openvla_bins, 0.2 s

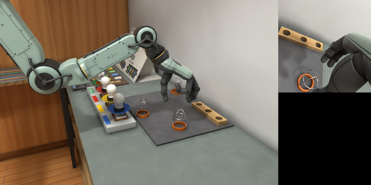R 143 18 894, 1 92 39, 100 -2 1, 66, tips 19 14 149, 31 99 150, 8 99 150, -13 48 79. Base. Camera 512, -3 -92 -39

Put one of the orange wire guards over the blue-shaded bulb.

134 141 132 128 126 128 146 128 128 128 128 128 128 128 128 128 128 128 128 128 128 128
